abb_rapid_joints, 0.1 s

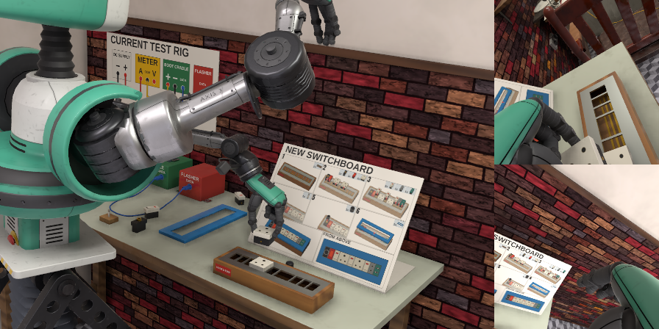R joints 122 37 -70 86 -97 105 -133, 475 -147 607, 0 0 -100, 100 0 0, 96, tips 15 -12 123, 21 106 124, 4 106 125, -13 107 122, -28 104 102. L joints 68 25 -80 85 70 -51 -3, 505 -48 130, -1 0 -100, -48 87 0, 26, tips 14 -16 124, 14 -70 126, 7 -45 63, -10 -43 56, -22 -41 51. Torso joints 353. Base. Camera -392 -1102 744, 59 75 -31, 80 -60 6
T_ROB_R: MoveAbsJ [122.5,36.9,-70.3,85.6,-96.6,105.3,-133.1], vmax, fine, tool0;
T_ROB_R: g_MoveTo 96.0;
T_ROB_R: Set_thumb [14.9,-12.0,123.1];
T_ROB_R: Set_index [21.1,105.6,124.2];
T_ROB_R: Set_middle [3.9,106.3,125.3];
T_ROB_R: Set_ring [-12.6,106.7,121.6];
T_ROB_R: Set_little [-28.1,104.4,102.2];
T_ROB_L: MoveAbsJ [67.8,24.7,-79.6,85.2,70.2,-51.2,-2.8], vmax, fine, tool0;
T_ROB_L: g_MoveTo 25.9;
T_ROB_L: Set_thumb [13.9,-16.5,124.2];
T_ROB_L: Set_index [14.3,-69.6,125.6];
T_ROB_L: Set_middle [6.8,-45.1,62.9];
T_ROB_L: Set_ring [-9.8,-42.9,55.8];
T_ROB_L: Set_little [-21.8,-41.4,51.2];
Set_torso [352.8];
Set_base [0.0,0.0,0.0];

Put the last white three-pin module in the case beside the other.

T_ROB_L: MoveAbsJ [68.2,14.4,-78.8,73.5,76.1,-51.7,-15.1], vmax, fine, tool0;
T_ROB_L: g_MoveTo 10.9;
T_ROB_L: Set_thumb [14.7,-36.4,120.3];
T_ROB_L: Set_index [17.3,-49.6,120.5];
T_ROB_L: Set_middle [6.8,-45.2,62.9];
T_ROB_L: Set_ring [-9.9,-43.1,55.6];
T_ROB_L: Set_little [-20.9,-40.6,51.4];
Set_base [-0.2,0.1,0.0];
